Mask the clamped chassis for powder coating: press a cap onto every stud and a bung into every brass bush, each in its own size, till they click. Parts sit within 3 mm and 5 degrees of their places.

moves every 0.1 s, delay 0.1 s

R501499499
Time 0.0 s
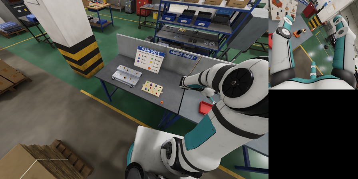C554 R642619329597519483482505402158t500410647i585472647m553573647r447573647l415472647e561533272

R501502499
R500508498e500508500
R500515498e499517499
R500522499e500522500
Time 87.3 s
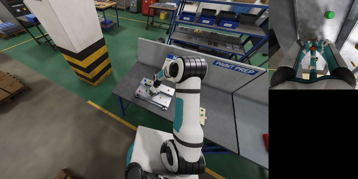C554 R550702379497600498597503523010t500487647i513496646m508511646r492510647l488496646e553561315

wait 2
Rt500506497i493502496m495493496r505493496l507502496
R500498499t500500499i499500500m499500500r499500500l499500500
Rt500499500i501500500m500501500
R501496499r500500499
R501488499t500499500i501500499m501500499r500500499l500500499
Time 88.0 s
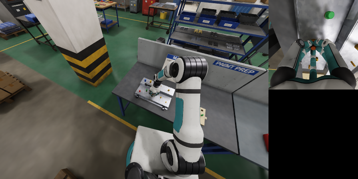C554 R550702379497600498597503523014t500486647i514495647m509513647r491512648l486496647e553560315

R503479497m501500499r500501499l499499499
R514473492503502500500t500495499i504498499m503503499r497504499l495498499
R528472486507504499500t500498499i502499500m501501500r499502500l498499500
R539478480512505498500t500496500i504499501m502504501r498503501l496499501
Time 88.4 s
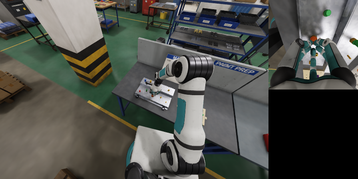C554 R554693377498600501598502521018t500482647i517494646m510514646r490513646l484495646e556552306

R544487477515504497500t500496500i505499501m503504501r498504501l496499501
R546495476515503496500i503499500m502503500r498503500
R547498476514502494500
R548499476509501494500
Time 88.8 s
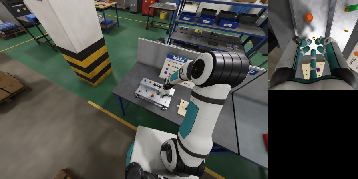C554 R570688370502598520599495516026t500479647i520494647m512517647r488517647l481494647e561545297

R548499476504500495500
R549499476501500495500
R550499476499499495500
R550500476498498495500
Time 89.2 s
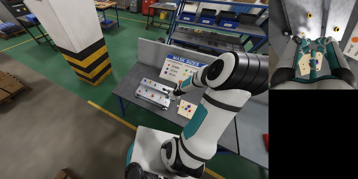C554 R591688361509595529598487514027t500478647i520493646m513518646r488517647l480493647e568542291

R550500476497498495500
R549500476497498495500
R549499476498498495500
R549499476498498495500
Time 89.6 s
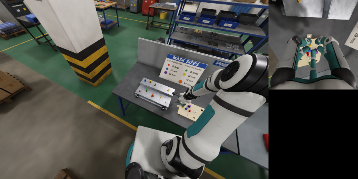C554 R612688351515595526596480518027t500478647i520493646m513518646r487517647l480493647e576542287

R550499476498498496500
R550500476496499497500
R550500477493500500500
R549501477490501504500
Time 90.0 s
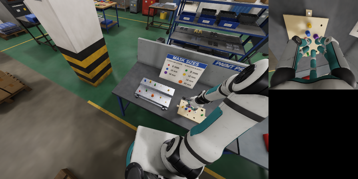C554 R634688341519595523595476521027t500478647i520493646m513518646r487517647l480493647e584543284

R549504478489501508500
R546511479489502510500
R542517481490503511500
R530522486492503508500
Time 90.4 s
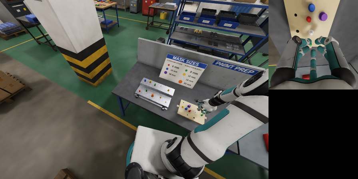C554 R654690332509599508597490523027t500478647i520493646m513518646r487517647l480493647e598551285

R518524491495502505500
R507519496
R502513498
R499506499
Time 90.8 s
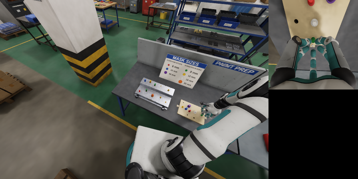C554 R663700328499600500598501520027t500478647i520493646m513518646r487517647l480493647e608562288

hold
hold
hold
hold
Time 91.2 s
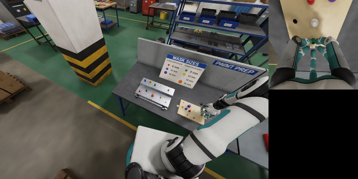C554 R664702328500600500598500520027t500478647i520493646m513518646r487517647l480493647e609563288

hold
R498499500
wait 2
R499499499
hold
R499500499t500502500i499500500m499499500r501499500l502500500
R499505499t500503499i498501499m498498499r502497498l504501498
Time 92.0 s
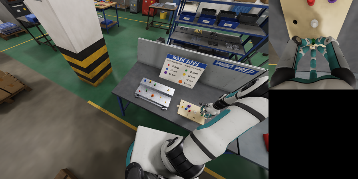C554 R663702328500600500598500520027t500478647i520493646m513518646r487517647l480493647e609562288

R499511499t500505498i494502498m496495498r504494497l507502497
R500513500t500502500i498501500m499498500r501498500l502501500
R500511500i501500500r500500501l499500500
R499508499t500503499i497501498m498497498r502497498l503501498
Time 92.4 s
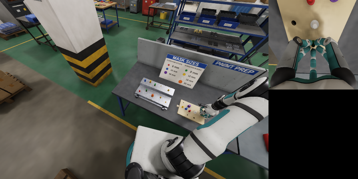C554 R663707328500600500598500520019t500482646i517494645m510514646r490514646l484495645e611566290

R499504499t500501501i499500501m499499501r501499501l501500501
R499502499t500504501i498500502m498498501r502498501l501501502
R499500499t500503501i499500502m499498502r501499502l501500502
Rt500505500i496501500m497496500r503496500l504501500
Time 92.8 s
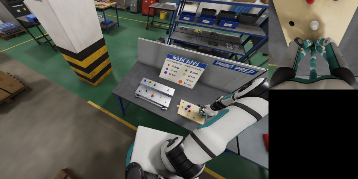C554 R663709328500600500598500520016t500484647i516494646m510513646r491513646l485495646e611567290

Rt500506500i495502500m497495500r503496500l505502500
Rt500505500i495502500m497495500r503495500l505502500
R499498499t500500499i495502500m500499499r500499499l505502500
R499493499i494502499l500500499
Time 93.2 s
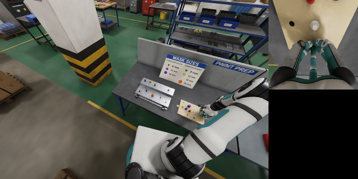C554 R663709328500600500598500520009t500488648i513496647m508510648r492511648l488496647e611566290

R499484500t500506497i495502497m496494497r504494497l505502497
R494471502502500498500t500510496i492503494m493490494r507490494l510503494
R487462505504501495500i492503494
R474463511507502492500i491503495m493491494
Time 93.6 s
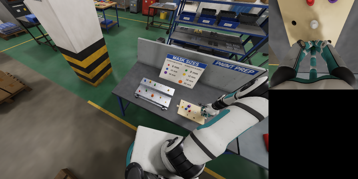C554 R662702328501600501598499520008t500489647i511496647m507510647r493510648l488496647e608562288

R462470517510502489500
R454480520512504489500i492502495
R451489522513506492500
R451495523511507497500
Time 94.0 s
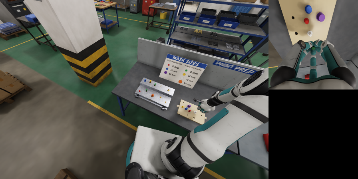C554 R648689335516598514597482515008t500489647i511497647m507510647r493510648l489497647e592548284

R451498524508509501500
R451499524506510504500
R451499525505510506500
R451500524504510508500
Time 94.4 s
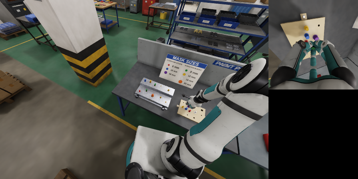C554 R627688346520595524598480500008t500489647i511497647m507510647r493510648l489497647e582543286

R450500525504510508500
R450499525502509508500
R451498525499508508500i492502496r507490494l509502495
R451499525494507509500
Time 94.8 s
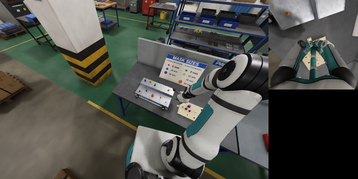C554 R606688357513596526598491484008t500489647i511497647m507510647r493510648l489496647e574543290

R452500526489505509500
R453502526486502508500
R455504524486500506500
R461507520490498504500
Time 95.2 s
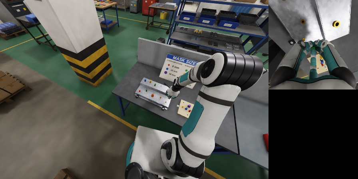C554 R585689367504599511597499477007t500489647i511496647m508509647r493510648l489496647e566547299

R471509515494497502500t500509496i493502497m492491494l508503496
R484511507497497501500
R494510502499498501500
R499506500
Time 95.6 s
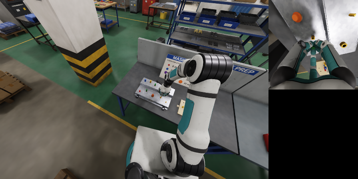C554 R571693374501600500598499481007t500489648i512496647m507509648r493510648l488496647e562553307

hold
hold
hold
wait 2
R502499498
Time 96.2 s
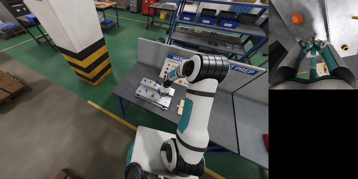C554 R571695374500600500598500481007t500489648i511497648m507510648r493510648l488497647e562554308

Rt500510495i493501496r507489493
R502499499
hold
hold
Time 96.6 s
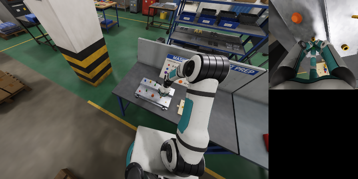C554 R571695374500600500598500481007t500489648i511496647m507510648r493510648l488497647e562554308

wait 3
R500503498501500501500
R500507498501500502500
R501508499
R501506499
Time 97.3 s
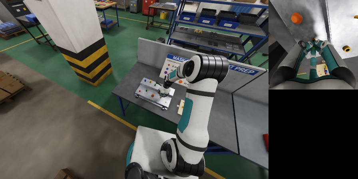C554 R571697374499600501598502481007t500489648i511496647m507510648r493510648l488497647e563555309

R501505499
R501504499
R501504499
R501505499
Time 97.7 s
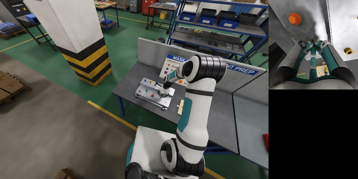C554 R571699374498600501598502481007t500489648i511496647m507510648r493510648l488497647e563556311

Rm492490493r508489492l508502496
hold
hold
R500505498t500513492i489503493m489487490r510486490l511503493
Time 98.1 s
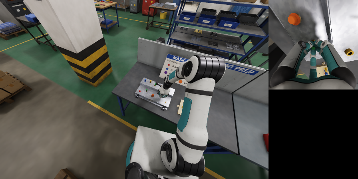C554 R571700374498600501598502481007t500489648i511496647m507509648r493510648l489496647e563557311

R500509498t500514492i487503493m488485489r511484489l513504493
R501511498i488503493l513504493
R501512498t501514492
Rt500512493i486504491m490487490r510486490l515505490
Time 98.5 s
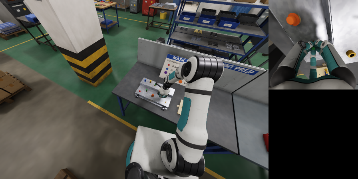C554 R571702375498600501598502481006t500489648i511497647m507509647r493510647l489496647e563558313

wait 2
R501504498
R501500498
R501498498
R501497498
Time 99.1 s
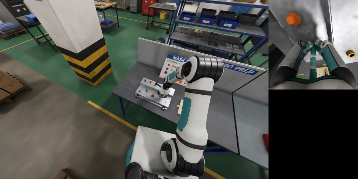C554 R571702374498600501598502481007t500489647i511496647m507509647r493510647l489496647e563558312

hold
R501497499
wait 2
Rt500506497i493502496m495493496r505493496l508502496
R500498499t500499500i499500500m500499500r500499500l501500500
Ri501500500m500501500r500501500l499500500
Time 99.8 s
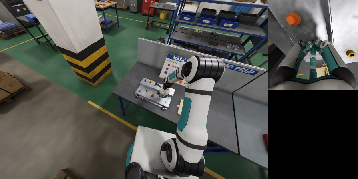C554 R571701374498600501598502481007t500489648i511496647m507509647r493510648l489496647e563558312

R501496499r500500499
R501488499t500500499i501500499m500500499r500500499l500500499
R503479497t500499499m501501499r499501499l499500499
R514473491503498499500t500495499i504498499m503504499r497504499l496499499
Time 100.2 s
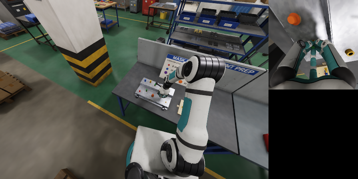C554 R571699374498600501598502481011t500487648i513496647m508511648r492512648l487496648e563557311

R526472485506496498500t500499500i501499500m501501500r499501500l499499500
R533479482509493497500t500497500i504499500m502503500r498502500l496499500
R534489481510489495500t500495500i506498501m503504500r497503500l494498500
R531495483509487494500t500494500m503505500r497504500
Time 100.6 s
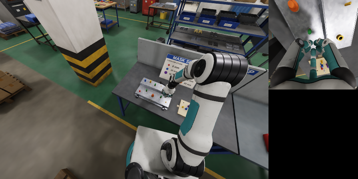C554 R580689370501600509599500487016t500485647i515495646m510513647r491513647l485495647e566548300

R528497485508486493500i504499500r497504500
R526498486506485492500m501502500
R525499485504485492500
R526499486501484493500
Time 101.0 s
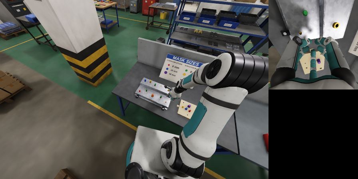C554 R593687364507597522599491508027t500479647i520493647m513517647r487517647l479493647e569544293

R527500486498484494500
R527500487494485496500
R526501487491485498500
R527503487490485500500
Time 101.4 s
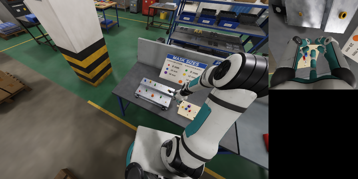C554 R604688358510597522594484531027t500479647i520493646m513517647r487518647l479493647e573544291

R528505486490486502500
R530510485489488503500
R530515485490489504500
R525521488492492504500
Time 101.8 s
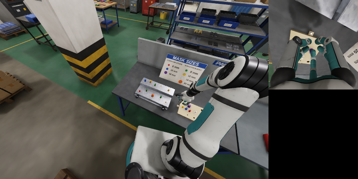C554 R616690353504600508585492552027t500479647i520493646m513517647r487518647l479493647e581548294

R517524491495495502500
R508521495
R502514498500499500500
R500506499500500500500
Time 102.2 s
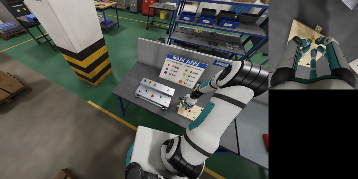C554 R624700348500600500580500560027t500479647i520493646m513517647r487518647l479493647e589555299

hold
hold
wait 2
R499499500
hold
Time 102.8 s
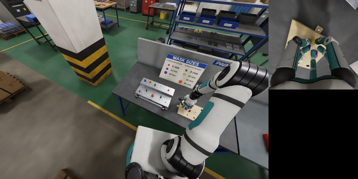C554 R624702349500600500580500560027t500479647i520493646m513517647r487518647l479493647e590556300

hold
R499499499
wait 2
R500506499t500502499i499500499m499499499r501498499l501500499
R500512499t500506497i494502497m496495497r504494497l506502497
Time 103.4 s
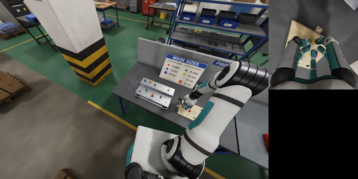C554 R624702349500600500580500560027t500479647i520493646m513517647r487518647l479493647e590556300

R500513499t500502499i499500500m499499500r501498499l501500500
R500511499t500503501i498501501m498498501r502497501l503501501
R500508499i499500502m499499502
R500505499t500504501i497501501m498497501r502497501l503501501
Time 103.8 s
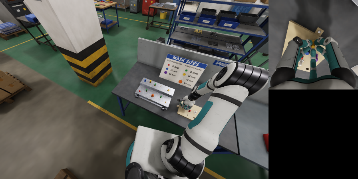C554 R624708349500600500580500560020t500483646i518494646m511515646r489515647l482494646e592560303

R500502499t500505500i496501500m497496500r504496500l505501500
Rt500506500i495502500m497495500r504495500l505502500
Rt500506500i495502500m497495500r504495500l505502500
Rt500501499i495502499m496495499r501499499l505502499
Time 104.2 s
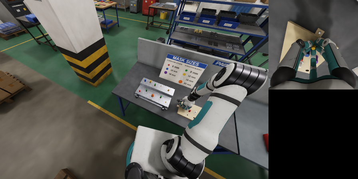C554 R624709349500600500580500560011t500487647i514495647m508512647r492511647l486495647e592561303

Rt500500499i494502500m499499499l506502500
R500499499t500505498i497501498m497496497r503495497l503501498
R500492499t500509497i493502496m495492495r506491495l507502495
R499484500t500509496i492502494m493491494r507490495l509503494
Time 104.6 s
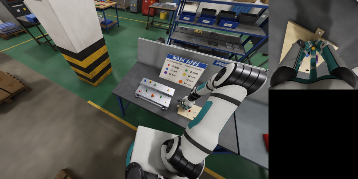C554 R624709349500600500580500560010t500488647i512496648m508511648r492511647l488496648e592560303

R498471501502502499500
R496460502504504497500
R493455507508506495500
R488458513512508494500
